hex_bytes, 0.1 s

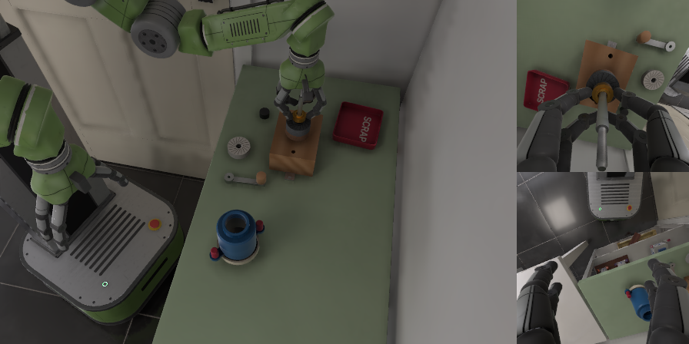R -302 682 365, 0 100 0, 53 0 85, 126, tips 18 -74 147, 18 74 147, -18 74 147, -18 -74 147. L 88 776 669, 0 100 0, -100 0 -5, 29, tips 19 21 147, 18 -23 148, -18 -7 142, -18 7 142. Base. Camera 918, 0 84 54, 100 0 0

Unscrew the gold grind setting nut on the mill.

8008008008008008000008008008008008008008008008008008008008017C87FD7FD811AE6B8480082D8018007D27FE8007AE814800852814800800800
